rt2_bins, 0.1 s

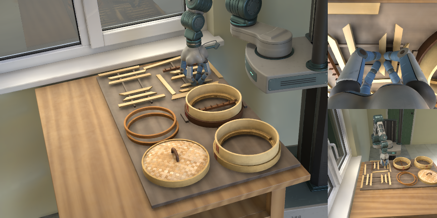R 387 4 42, 0 0 -100, 55 84 0, 17, tips 0 -18 156, 19 0 156, 0 18 155, -19 0 155. Base. Camera 622 1754 1045, -4 -84 -54, -99 11 -8

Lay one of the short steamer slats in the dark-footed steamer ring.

0 128 129 136 127 128 125 251 128 128 128 128 128 128 128 128 128 128 128 128 128 128 128
